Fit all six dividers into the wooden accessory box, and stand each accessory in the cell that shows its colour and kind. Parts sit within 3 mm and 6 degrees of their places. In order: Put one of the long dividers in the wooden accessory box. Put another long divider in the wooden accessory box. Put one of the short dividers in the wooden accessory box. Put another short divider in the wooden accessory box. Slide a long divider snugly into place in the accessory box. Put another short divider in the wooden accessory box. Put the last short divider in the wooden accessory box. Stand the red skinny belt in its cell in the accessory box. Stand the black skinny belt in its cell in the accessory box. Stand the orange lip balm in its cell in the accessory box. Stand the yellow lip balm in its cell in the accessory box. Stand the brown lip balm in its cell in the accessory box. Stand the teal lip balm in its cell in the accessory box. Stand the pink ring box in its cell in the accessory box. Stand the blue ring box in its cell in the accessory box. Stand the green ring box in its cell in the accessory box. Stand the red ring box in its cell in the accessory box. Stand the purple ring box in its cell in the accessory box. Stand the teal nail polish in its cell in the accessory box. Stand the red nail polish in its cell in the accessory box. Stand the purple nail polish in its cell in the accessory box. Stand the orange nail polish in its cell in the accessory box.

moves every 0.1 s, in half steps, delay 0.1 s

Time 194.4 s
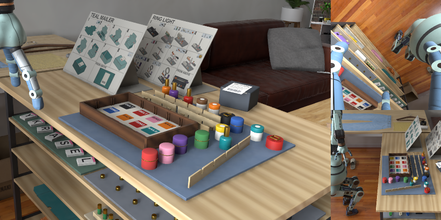C521 R430562424499600500410499543142t500418647i571541647m429541647e358490472

hold
R500494500
R500482498e497480495
R498466498e493460489
R500454500e492450487
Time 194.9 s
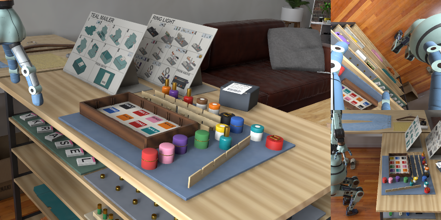C521 R430559424499600500410499543142t500418647i571541647m429541647e357488471

R500448500502500500500e493454491
R498454498e495456491
R499460496502500498500e495458493
R498460498e495458493
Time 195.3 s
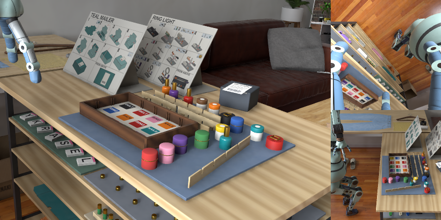C521 R430549424499600501410499543142t500418647i571541647m429541647e356478469

R498462498e497460494
R500468500e499460494
R500482500e501468496
R500494500
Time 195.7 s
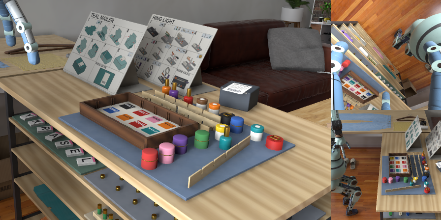C521 R429541424500600502410499543142t500418647i571541647m429541647e355469468

hold
hold
hold
hold
R502504498500494500500t500512500i490494500m510494500
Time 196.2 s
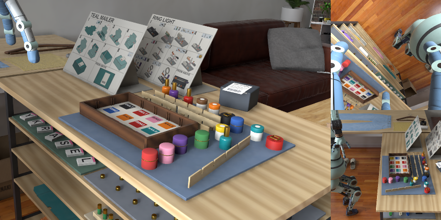C521 R429541423500600502410499543142t500418647i571541647m429541647e355467467

R505510495498488502500
R508520487498478502500t500510499i491495499m509495499
R513530482498466500500t500507499i491495499m509495499
R516538476500456500500t500506500i490495500m510495500
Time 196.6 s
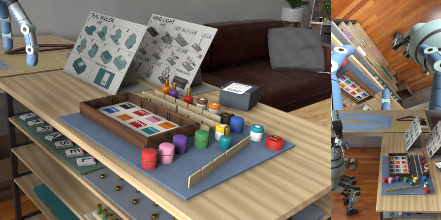C521 R430543422499600501406499534123t500430647i560535647m440535647e357467466

R518544472500450500500t500505500i490494500m510494500
R519548468500446500500t500506500i489494500m511494500
R517548468500444500500t500507500i490494500m510494500
R517548468498444498500t500508500i490494500m510494500
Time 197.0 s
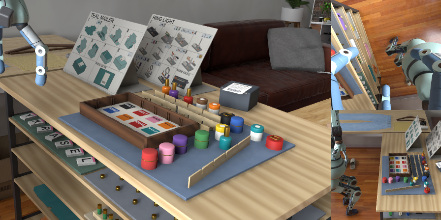C521 R434553416498600501400498498100t500438647i548528647m452528647e364467462

R515548468498446498500t500509500i490494500m510494500
R515548468500446500500t500509500i490494500m510494500
R515548466500446500500t500509500i490494500m510494500
R515548466500446498500t500511500i490494500m510494500
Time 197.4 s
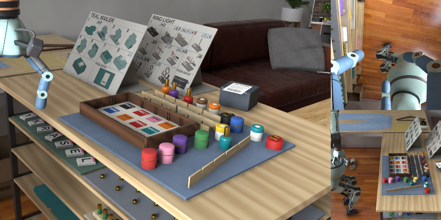C521 R437563409499600501409499458074t500448647i536521647m464521647e373467457

R513546467498448498500t500512500i489494500m511494500
R510538471498456500500t500512500i489494500m511494500
R507528477500466500500t500512500i489494500m511494500
R504518484500476498500t500512500i495497500m505497500
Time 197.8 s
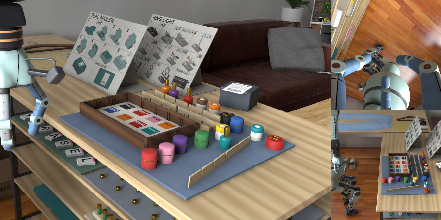C521 R440573402499600500432499427046t500463647i524514647m476514647e381469451

R501512492498486498500t500512500i496497500m504497500
R501510494498490500500t500504500i498499499m502499499
R503508494500490500500t500505498i490494496m510494496
R503504496t500505500i499500500m501500500
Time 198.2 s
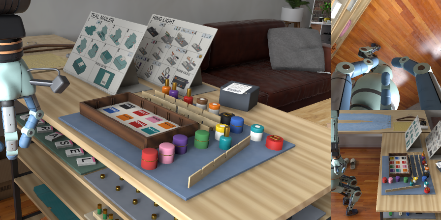C521 R441577400499600500442500418027t500476647i518510647m482510647e383470448

Rt500507498i494496497m506496497
Rt500512495i487493493m513493493
Rt500500501i503502502m497502502
hold
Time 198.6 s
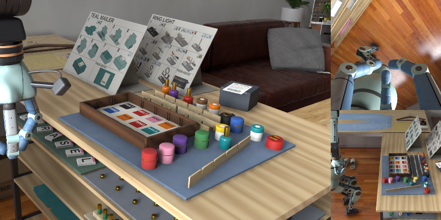C521 R441577399500600500444500417009t500484644i509505643m491505643e384470448

Rm491505504 B499498504
Ri504502501 B498495512
Rm498501500 B498491522
B497487530
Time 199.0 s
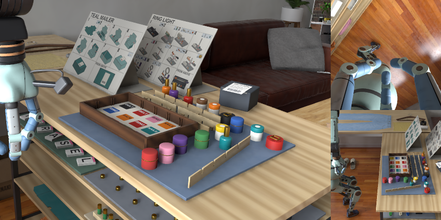C521 R442577400500600500445500416021t500481647i516509647m484509646e385470448

B496484538
B495481545
B494477553
B493474560
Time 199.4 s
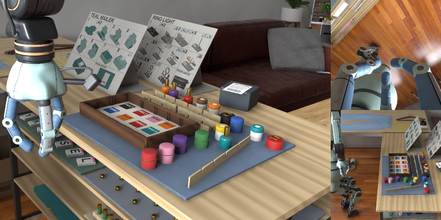C521 R454577405500600500455500411022t500481647i516509646m483510646e391470446

B493473565
R500500500 B493470571
B493469573
B493467577
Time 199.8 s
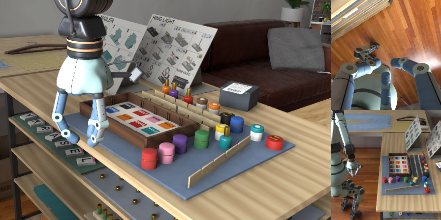C521 R472577417500600500473500404022t500481647i516509646m483510646e402470445

B492466580
B492465582
B492466581
B492466580
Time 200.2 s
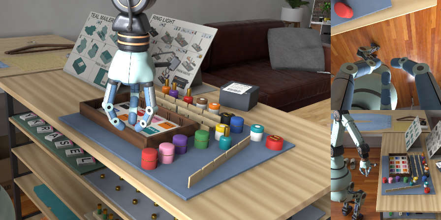C521 R490577437499600500497500400022t500481647i516509646m483510646e416470447

B492466579
B493467577
B493468575
B493471569
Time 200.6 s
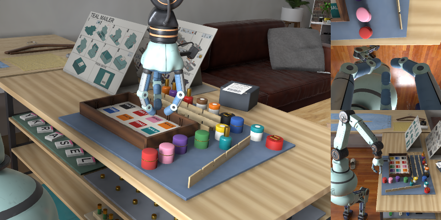C521 R503577460499600500522500402022t500481647i516509646m483510646e429470453

B493473565
B494475559
B494477553
B495481545
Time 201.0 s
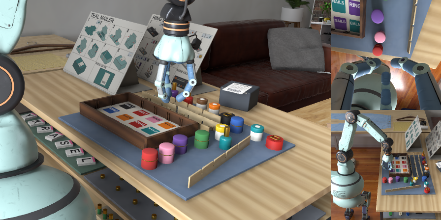C521 R510577482499600500541500409022t500481647i516509646m483510646e438470459

B496484538
B496487530
B497491521
B498495512
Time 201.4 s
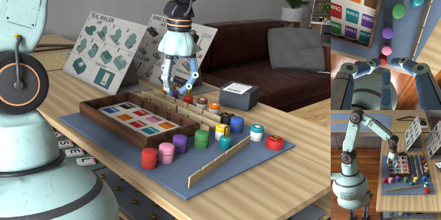C521 R512577495499600500551500414022t500481647i516509646m483510646e443470464

hold
hold
hold
hold
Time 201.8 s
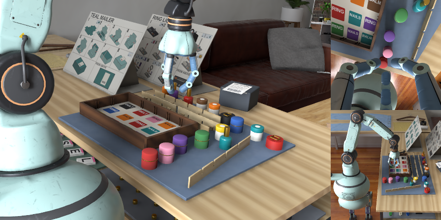C521 R512577497499600500553500415022t500481647i516509646m483510646e444470465

R508498497500498500500
R517496494500494500500
R536500487500488500500
R557506482498482500500
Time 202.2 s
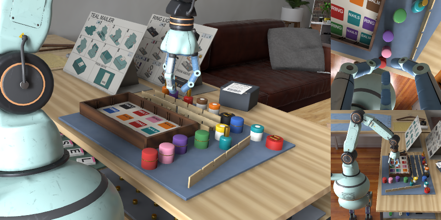C521 R513577497499600500554500416022t500481647i516509646m483510646e445470465

R574516476498478500500
R583528473500476500500
R579542473500476498500
R574556474498476498500
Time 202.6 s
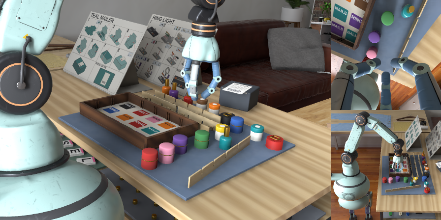C521 R528580492499600499567500426022t500481647i516509646m483510646e458474467

R564568479498480498500
R555578483500484498500
R540584487500488498500
R527584492500492498500
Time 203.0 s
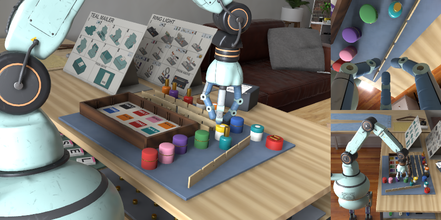C521 R543595487499600499578500437022t500481647i516509646m483510646e474481470

R515574496500494498500
R506558497
R502538498
R502522500
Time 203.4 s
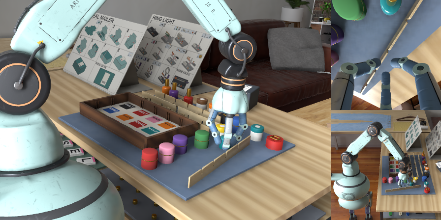C521 R547611486500600499581500441022t500481647i516509646m483510646e484489472

R500512500
hold
hold
hold
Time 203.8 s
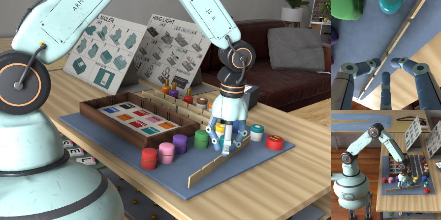C521 R547614486500600499580499441022t500481647i516509646m483510646e485490473

R498512500
R496522499500500502500t500505500i496498500m504498500
R496524499
R498518500t500506500i496498500m504498500
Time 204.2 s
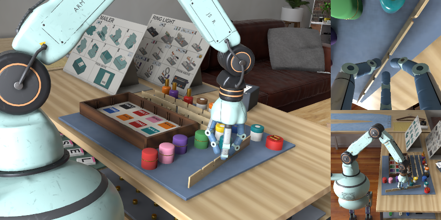C521 R546617485499600499580500441018t500483647i515509647m485509647e486491473

R500512500t500506500i496498500m504497500
R500506500t500505500i496498500m504497500
Rt500506500i496497500m504497500
Rt500500499i495497500m500500499
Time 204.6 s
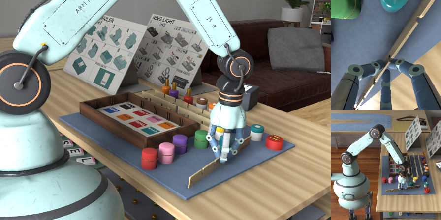C521 R546619485499600499580500441008t500489647i511507647m489507647e488493474

Rt500500499i495496499m499500499
Ri494496499
Rt500507497i494496496m506496497
Rt500517492i485490489m517490490
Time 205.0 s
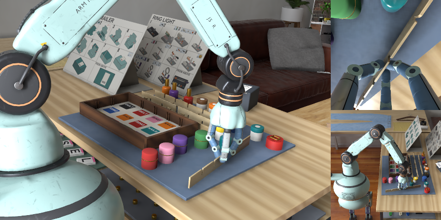C521 R546619485499600499580500441006t500488647i507505647m489506646e488493474

Rt500524486i477485480m525485482
Rt500524484i476483478m524485481
Rt500523485i477483479m524485481
R500492500
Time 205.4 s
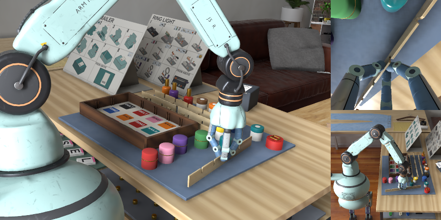C521 R546619485499600499580500441000t500491646i504505646m494505644e488493474

R500480500i478482479
R500456500i476483478
R500436500
R493420507498494500500
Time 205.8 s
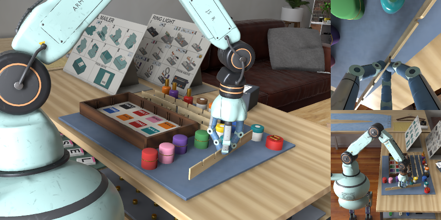C521 R546612485499600499580500441000t500491646i504505646m494505644e485490473

R483416518498488500500
R464434543500474502500
R446460565500460502500
R437478578500454502500
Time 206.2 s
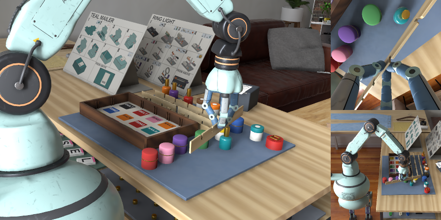C521 R540597492499600498588500453000t500491646i504505646m494505644e475483472

R432486579500454502500
R435492578500452502500
R434496580502450502500
R434500580502452502500
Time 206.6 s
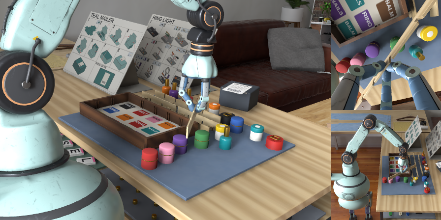C521 R526594509499600497599500488000t500491646i504505646m494505644e464480477

R433502577500454502500
R432504579499452504500
R434508580501452504500
R435514578502454502500
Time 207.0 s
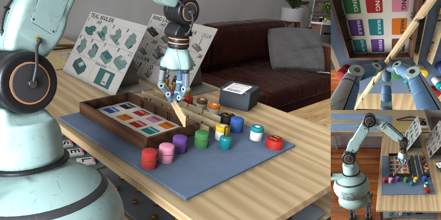C521 R511595526499600497597502524000t500491646i504505646m494505644e457481483

R435516578502452502500
R437522574501454504500
R442530569502458502500
R454536554502466502500
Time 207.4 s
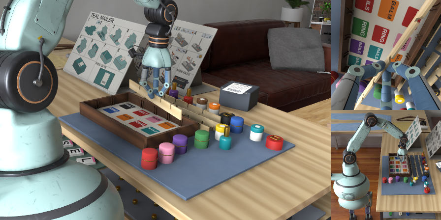C521 R497599543498600496583504556000t500491646i504505646m494505644e452484491

R468536538502476502500
R483530520502488502500
R493520509502496500500
R498510502
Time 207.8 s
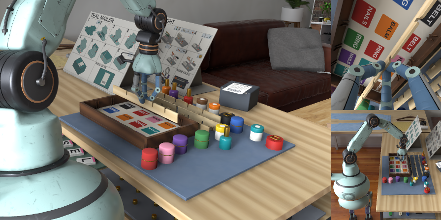C521 R491606550497600497573504568000t500491646i504505646m494505644e451489497

R500504500
hold
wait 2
R500500498500498502500
R501502496498496502500
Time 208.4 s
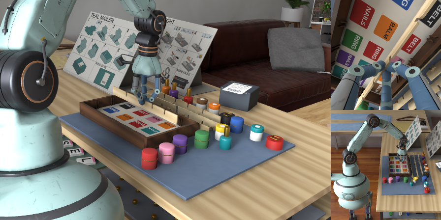C521 R491607550498600497573504568000t500491646i504505646m494505644e451489498

R503506496
R500510498
R500512500
R500514500
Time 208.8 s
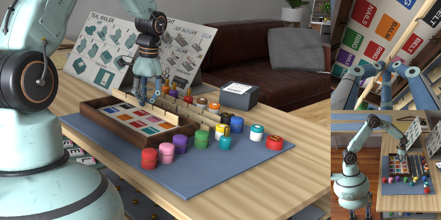C521 R491608549497600496572505569000t500491646i504505646m494505644e452490498

R500516500
R500520500
R500524500
R500524500
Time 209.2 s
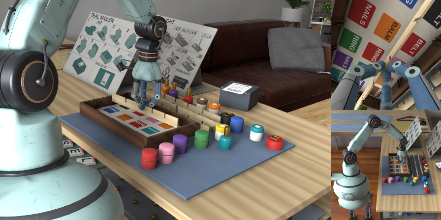C521 R491612549497600496572505569000t500491646i504505646m494505644e452492500

R500520498
R500516498
R500514500
R502510500502500500500
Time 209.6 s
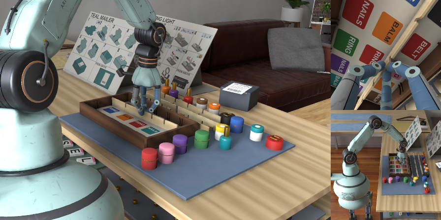C521 R491616549497600496572505569000t500491646i504505646m494505644e453494502

R500506500
R500502500
R500502500
hold
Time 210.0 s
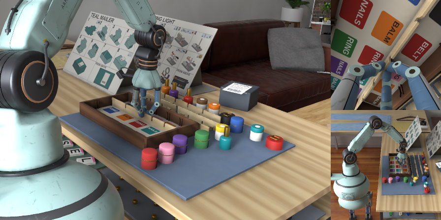C521 R491618549497600497572504569000t500491646i504505645m494505644e454494502

Rt500517490i481487485m518488487
R500500500t500506497i493495496m507496496
Rt500499500i501500500m499500500
Rt500497500i503501500m497502500
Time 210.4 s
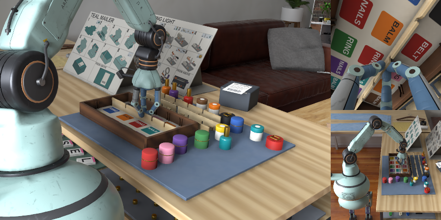C521 R491618549497600497572504569000t500491646i505505646m494505645e454494502

R502500502t500496500i504502500m496502500
Rt500494500i507503500m496502501
R502498500i508502500m496501501
Rm496501502
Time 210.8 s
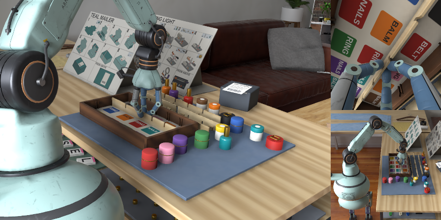C521 R491618550497600497572504569010t500485647i509508646m490508645e454494502

Ri503500501
hold
Rm499500500
Rm499500500
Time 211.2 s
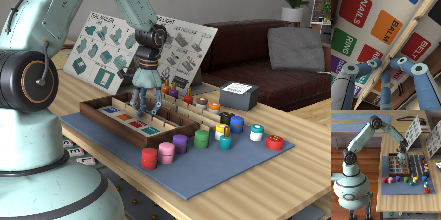C521 R491617549497600497572504569017t500483647i515509647m486508647e454494502

R500498502
R500490502
R502480500t500498500i502501500m497501500
R508464501
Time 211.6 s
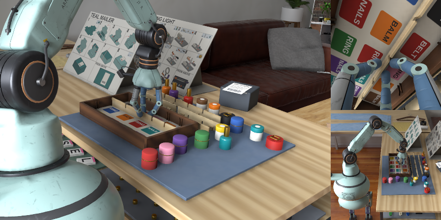C521 R491616550497600497572504569018t500483647i515508647m486508647e454494502

R522454505m498501500
R552466515
R583486526500500498500
R598498532
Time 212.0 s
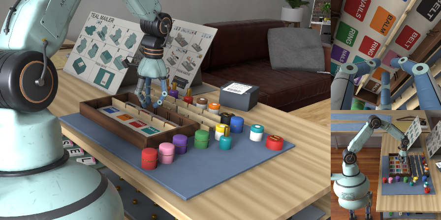C521 R497609551497600497572504569022t500481647i516509647m483509647e455492500

R600500532502500498500
R600504532503500496500
R599506530
R597508530503502496500
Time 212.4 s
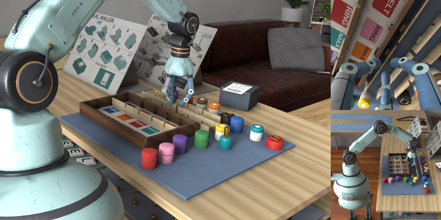C521 R519609559498600498572503569022t500481647i516509647m483509647e468503504

R591512529
R577514525
R560516521
R537516513501500496500
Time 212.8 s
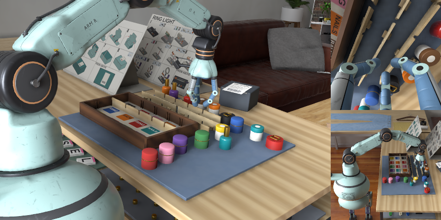C521 R538611565499600499573502569022t500481647i516509647m483509647e481519507

R519514507
R508508503
hold
hold
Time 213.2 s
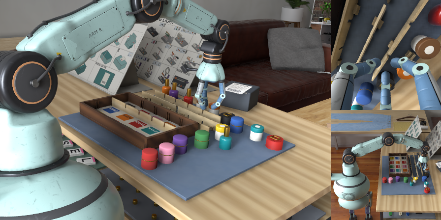C521 R544614567500600499573501569022t500481647i516509647m483509647e485526508

hold
R500512502502502500500
R500524502t500506500i495497500m505498500
R500526500502500500500
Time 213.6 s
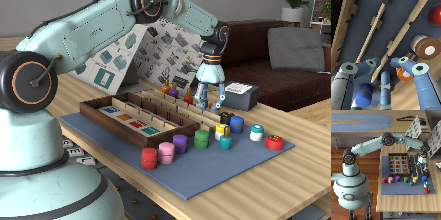C521 R544616567500600499573500568022t500481647i516509647m483509647e485526508

R500520500t500506500i495497500m505497500
R500512500t500506500i495497500m505497500
R500506500t500505500i495497500m505497500
R500504500t500501500m505497500
